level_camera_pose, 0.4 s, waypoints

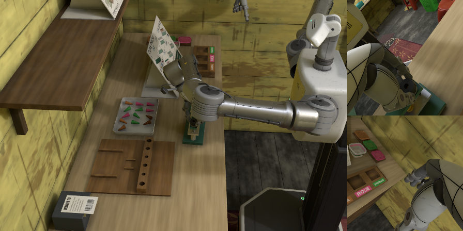R 342 857 1952, 0 100 0, -31 0 95, 104, tips 9 -10 133, 25 112 135, 7 113 135, -11 113 131. L 82 1069 1340, 0 100 0, -86 0 51, 23, tips 15 -31 134, 26 -71 136, 6 -69 135, -11 -46 60. Base. Camera 1189, 0 61 79, 100 0 0
R586714738500600500469500595104t500500500i500500500m500500500r500500500 L520767585500600500414500551023t500500500i500500500m500500500r500500500 B500500500

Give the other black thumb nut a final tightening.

L521767585500600500437500578008t500470489i496520493m500513495r500501500
